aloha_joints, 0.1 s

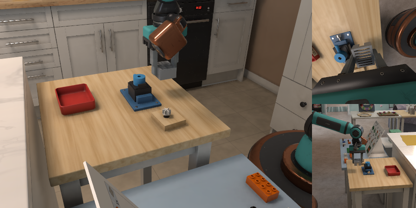R joints 14 2 104 0 74 -107, 650 -143 81, 0 0 -100, -100 -6 0, 49. Camera 928 533 378, -31 -82 -49, -94 35 1
[0.238, 0.031, 1.815, 0.001, 1.290, -1.866, 0.45]

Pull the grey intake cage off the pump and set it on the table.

[0.244, 0.024, 1.892, 0.000, 1.223, -1.871, 0.31]
